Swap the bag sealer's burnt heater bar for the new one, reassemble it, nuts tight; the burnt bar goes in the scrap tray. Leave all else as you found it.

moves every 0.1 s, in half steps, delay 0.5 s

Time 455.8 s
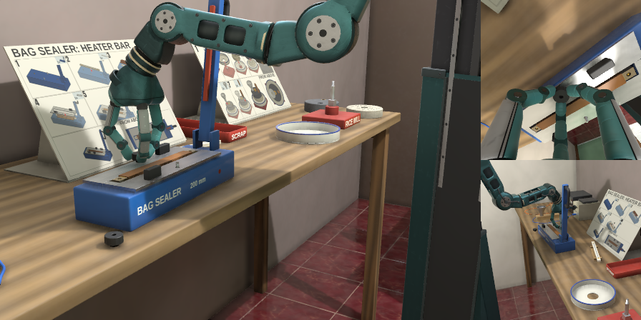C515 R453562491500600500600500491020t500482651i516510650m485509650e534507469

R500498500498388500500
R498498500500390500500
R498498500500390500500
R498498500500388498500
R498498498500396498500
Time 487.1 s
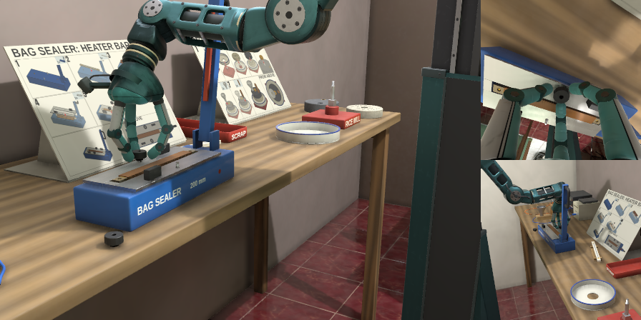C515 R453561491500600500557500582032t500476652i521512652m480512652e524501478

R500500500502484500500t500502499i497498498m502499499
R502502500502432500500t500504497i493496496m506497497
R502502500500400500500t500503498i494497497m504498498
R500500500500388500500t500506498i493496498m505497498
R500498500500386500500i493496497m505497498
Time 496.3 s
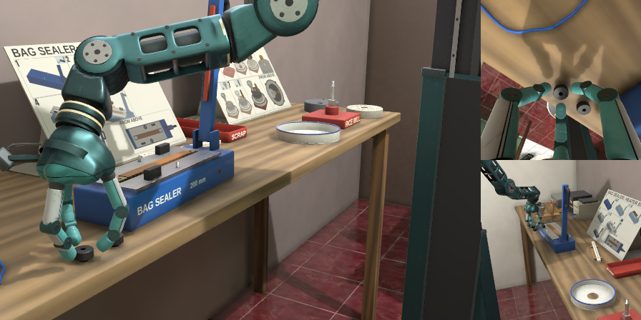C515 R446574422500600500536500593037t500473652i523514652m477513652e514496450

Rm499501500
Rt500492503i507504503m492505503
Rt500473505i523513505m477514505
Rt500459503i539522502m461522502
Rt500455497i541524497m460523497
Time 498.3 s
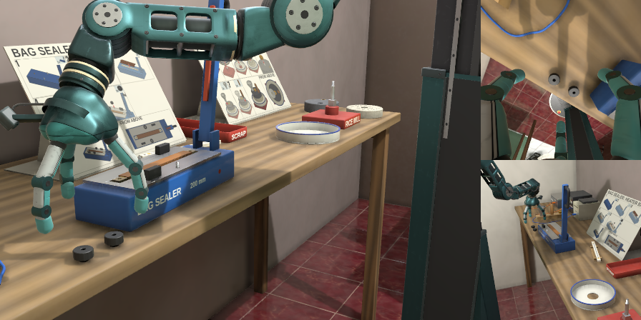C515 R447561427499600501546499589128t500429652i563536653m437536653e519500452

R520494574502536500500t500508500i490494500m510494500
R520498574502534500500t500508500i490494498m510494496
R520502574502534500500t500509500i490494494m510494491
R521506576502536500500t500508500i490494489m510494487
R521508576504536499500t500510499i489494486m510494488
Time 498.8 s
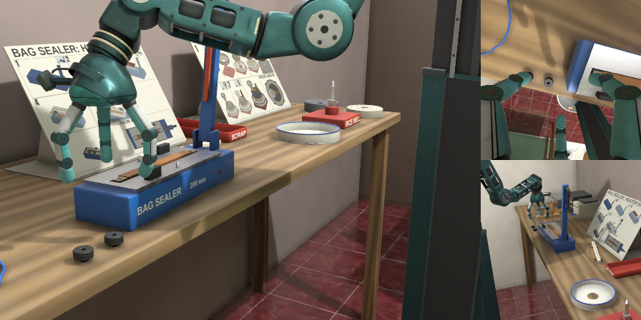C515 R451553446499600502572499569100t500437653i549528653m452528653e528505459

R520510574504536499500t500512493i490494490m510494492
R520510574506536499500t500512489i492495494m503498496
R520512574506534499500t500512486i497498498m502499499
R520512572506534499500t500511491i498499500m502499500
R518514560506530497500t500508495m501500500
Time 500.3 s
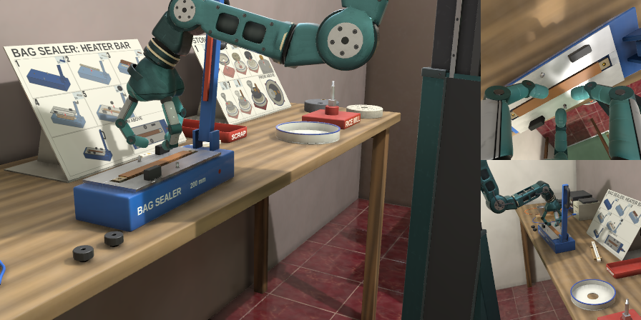C515 R464558489504600508600496504038t500471637i522513637m477513636e541509467

R502542500
R500534502
R500520502
R500506500
hold
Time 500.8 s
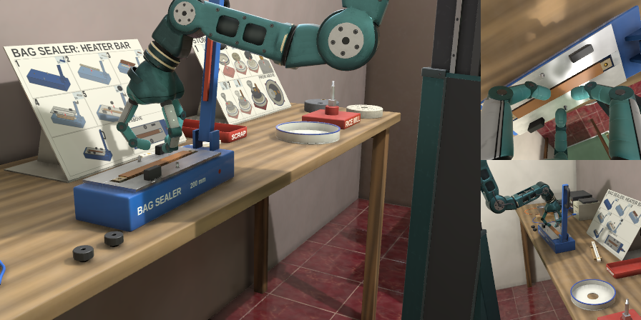C515 R464561489504600508600495504036t500474636i522513637m477513636e542509467

Rt500502500i498499501m502499500
Rt500508500i493496501m507496500
Rt500511500i490494501m510494500
Rt500505500i496498501m504497500
Rt500503497i496498497m506497496
Rt500508492i491495491m514492488
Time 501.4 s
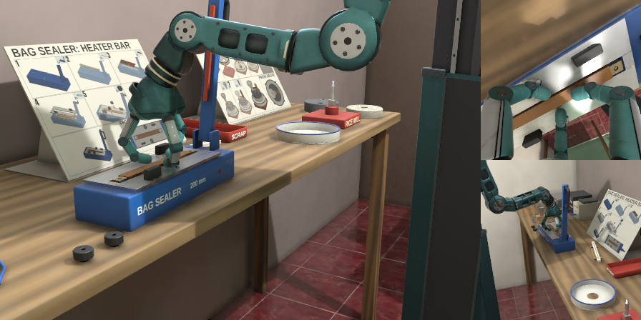C515 R464566489504600508600496504035t500474636i522513636m477513636e542509467

Rt500514489i484491486m520488483
Ri487493490m519489484
Rt500516490i492495496m521488484
Ri498499502
hold
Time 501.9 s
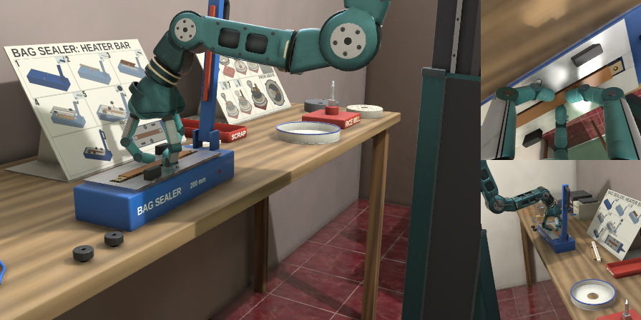C515 R464566489504600508600496504022t500480637i514508636m482510637e542509467

R500496500
R500490500
R500482500i500500499m521487482
R498476500
R500472500
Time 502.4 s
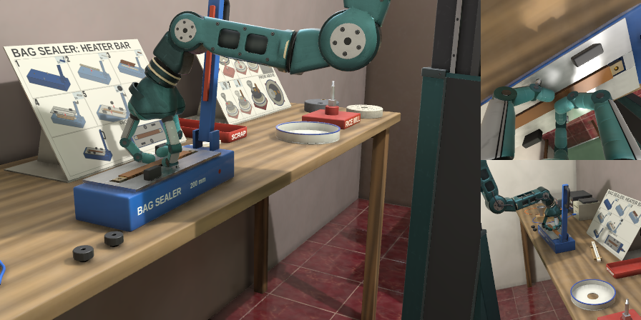C515 R464566489504600508600496504011t500480636i499500625m482510637e542509467

R500470500
R500478500
hold
hold
hold
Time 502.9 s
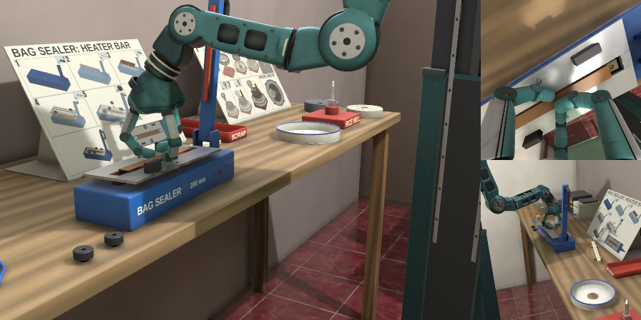C515 R464563489504600508600495504010t500480637i500500626m482510637e542510467

R507484493
R516472485
R538470471502500502500
R560476461
R585482465502500502500
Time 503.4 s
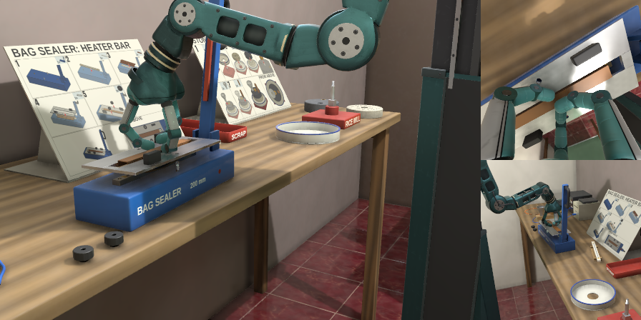C515 R464560489504600508600495504010t500480637i500500625m482510637e542509467

R601486485
R603492519500500502500
R596496551500498502500
R583502571500496500500
R573506583500496498500
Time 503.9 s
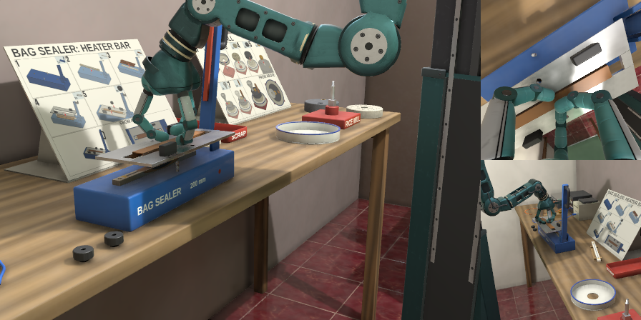C515 R473554483503600509600497504010t500480637i500500625m482510637e549511464

R564508591500496498500
R560508593
R555510596500498500500
R551512599500498500500
R548514603500498500500
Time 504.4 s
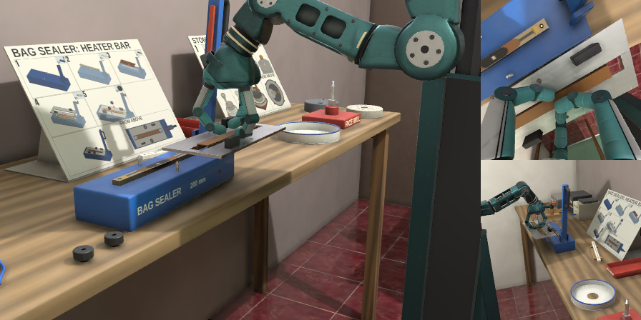C515 R498553493501600510600498506010t500480637i500500625m482510637e570512457

R544514604
R538516605500498498500
R532518604
R524520606
R514524605502502500500
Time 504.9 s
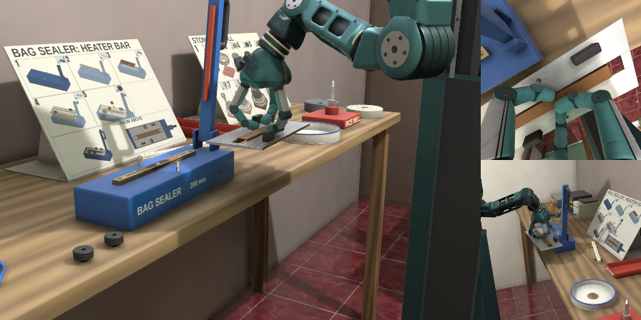C515 R513556518500600509600499508010t500480637i500500625m482510637e565512458

R497530602
R477536593502504498500
R449540571502506498500
R428544543502506498500
R432544518502506500500
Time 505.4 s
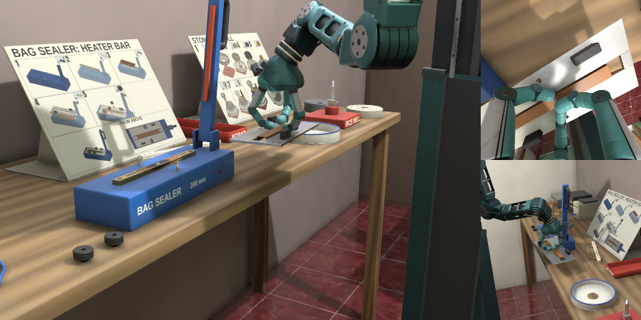C515 R522562546501600509600498509010t500480637i500500625m482510637e558511477

R449542500504504499500
R473534494
R489528496t500512491m517490487
R498516498t500504497m506496496
Rt500499500m499500500
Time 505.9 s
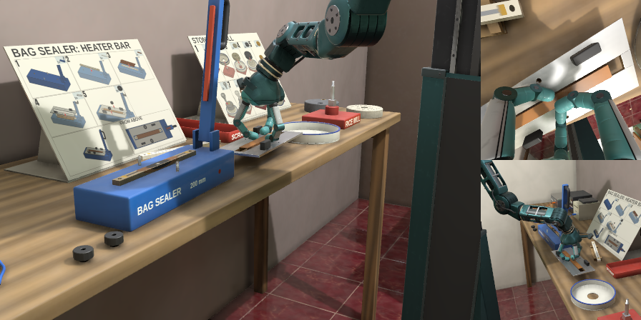C515 R511573565503600509600496505010t500480637i500500625m483510637e550502498

Rt500498500i501501500m499501500
R500500498t500498500i502501500m498501500
Rt500497500i503502500m497502500
Rt500495500i508505503m495503500
Ri516509508m494503500
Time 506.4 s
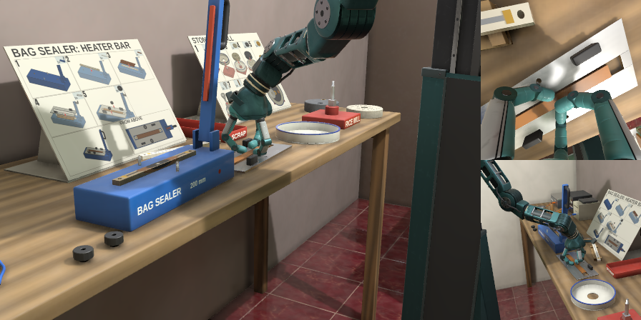C515 R506580565503599510600496503011t500480637i500500625m482510637e545499502

Ri516509509
Rt500500499i513507507m497502499
hold
Ri504502502
Rm501499500
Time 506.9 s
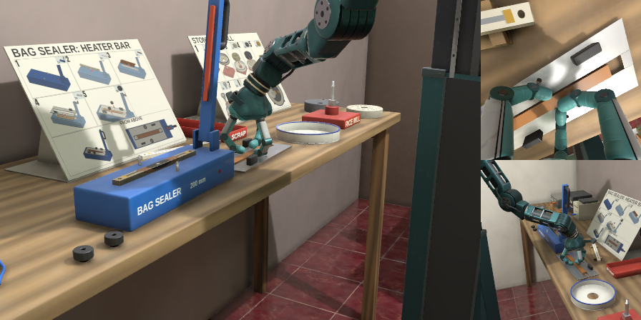C515 R506580564503599510600496503020t500475637i505503627m479512637e546500502

Ri502501501m503498500
hold
hold
R500480500
R501462496t500504498i495497497m505497497
R511458468497494505500t500502500i498499500m501499500
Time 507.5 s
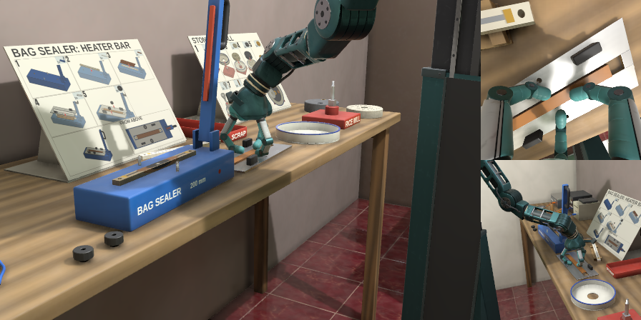C515 R506580564503599510600496503036t500474636i521512636m475514636e546500502

R522466437495488507500t500504499i495497498m505497498
R530476414493484509500t500509496i489494494m511493494
R532484403493478509500t500501499i498499499m502499499
R529490398494474511500t500497502i504503503m496502503
R521490397494472511500
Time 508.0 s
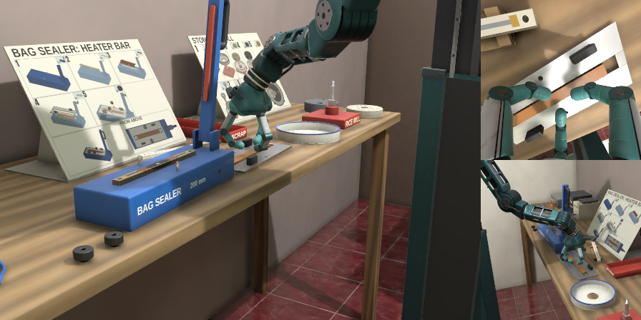C515 R506576564503599510600496503032t500475636i521512636m479512636e546501500

R511488397494468511500
R501484396495466509500m498501501
R487482397497466509500
R475482401497468507500
R460482407497468505500
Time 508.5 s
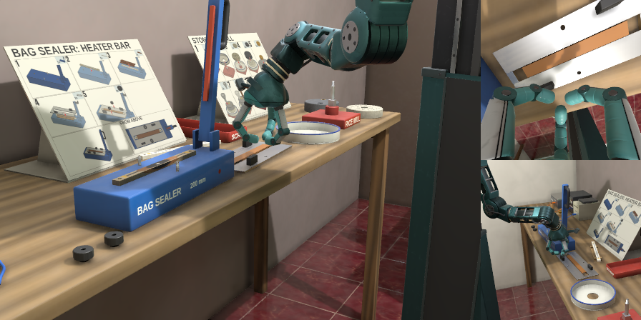C515 R513570543493600506598505520021t500479634i515509634m484509634e556510481

R447482414494470503500
R434482422494472501500
R427484429494472501500
R418484437492472501500
R413486442492474501500
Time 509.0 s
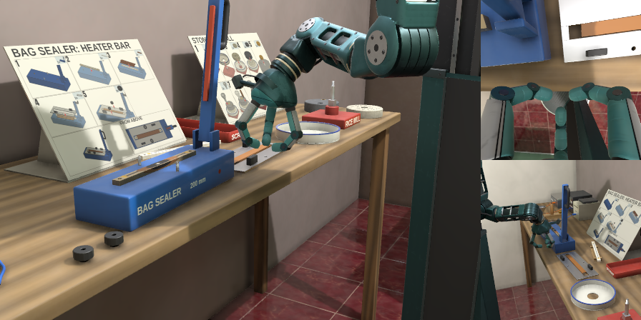C515 R511566515484599500587514547029t500477636i520511636m480511636e562512463

R409488450490474502500
R404490457488474502500
R400492470487472504500
R402496482485472505500
R418502496485476507500
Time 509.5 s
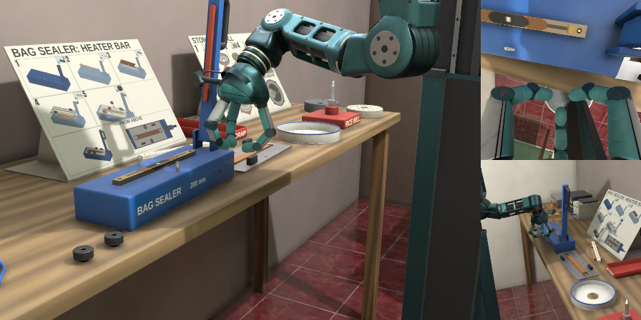C515 R494561495485598492572517568029t500477636i520511636m480511636e560512463

R441506502489482508500
R470504503495490505500
hold
hold
hold
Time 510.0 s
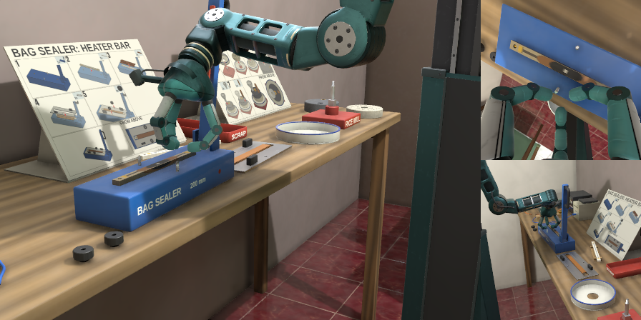C515 R472559485486597480555524580029t500477636i520511636m480511636e541508475

hold
hold
hold
hold
R500500500
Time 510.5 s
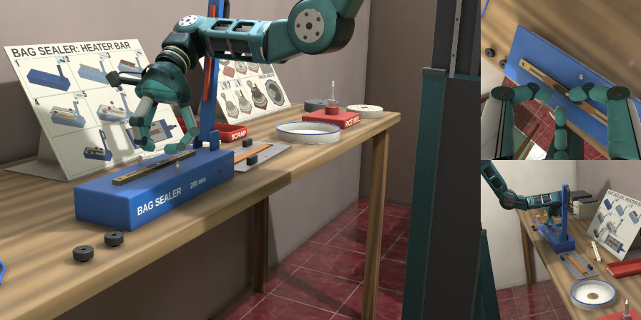C515 R461560485486595473544531584029t500477636i520511636m480511636e532504480

hold
R500502500
R500516502
R502532502500500502500
R502536502
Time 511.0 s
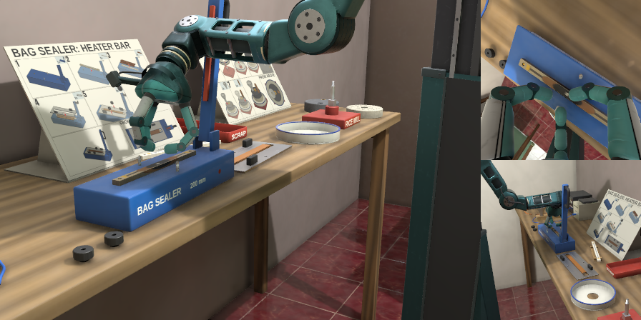C515 R461560485486595473544531584029t500477636i520511636m480511636e533504480

R502530502
R500516500500498500500
R500506500
R500502500500500500500
Rt500503500i498499500m502499500
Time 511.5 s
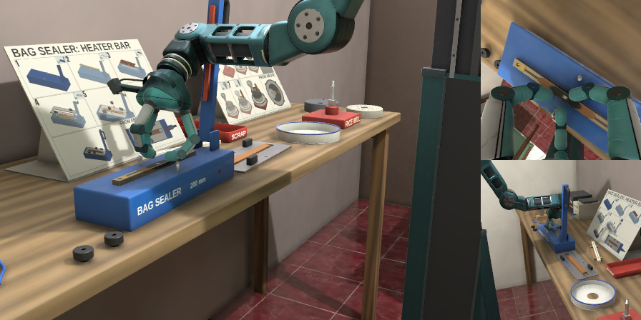C515 R461563485485595473544531584029t500477636i520511636m480511636e532504480

Rt500509500i493496500m507496500
Rt500502500i499499500m501499500
R500502498t500505497i493496496m507496496
Rt500509494i487493491m512493491
Rt500513492i483490487m517490487
hold
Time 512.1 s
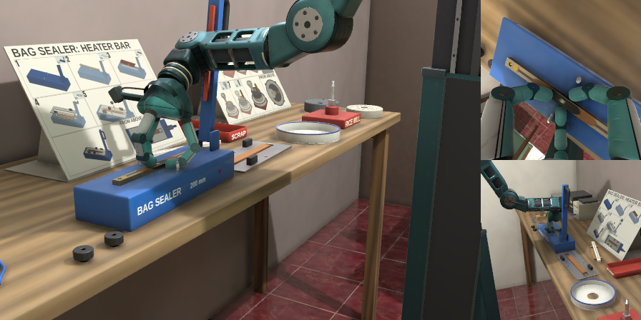C515 R462567485485595473544531584028t500477636i519511636m481511636e532504481

Rt500504498
Rt500500501
hold
hold
R500500500
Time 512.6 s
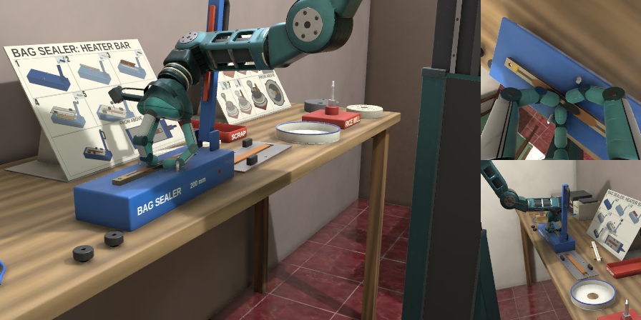C515 R462567485485595473544531584015t500488632i515509635m484509635e532504481

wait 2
R500498500498500500500
R500492500492500503500
R498484500492500503500
R500480498498500500500
R500480498504500497500
R499480496506500497500
R497482494506500497500
R499490496
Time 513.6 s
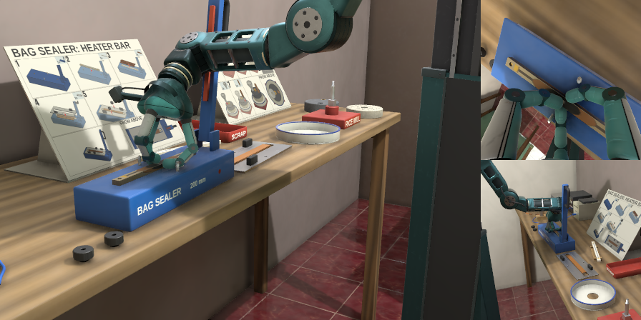C515 R462567485484594470544533584011t500494629i515509636m485509635e532504481

hold
hold
hold
hold
hold
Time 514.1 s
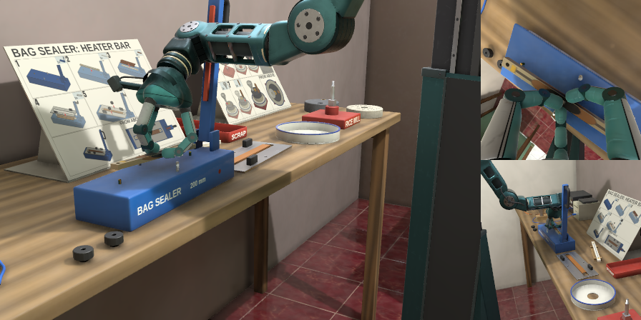C515 R461562485485595472544531584011t500494629i515509636m485509635e532504480

hold
hold
hold
hold
hold
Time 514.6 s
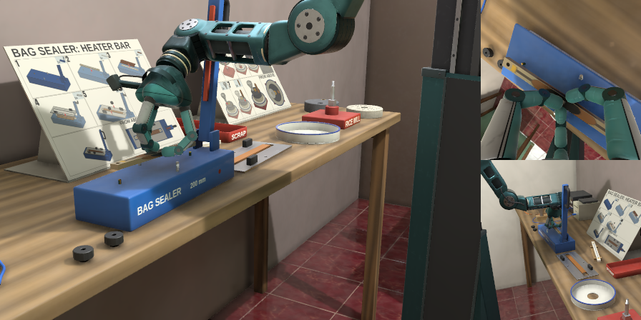C515 R461561485486595472544531584011t500494629i515509636m485509635e532504480

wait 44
R504482499502502500500
R510468500502506500500
R524470500504516497500
R541478501507528495500
R551484504507534495500
R556490509505534495500
R557492515504534497500
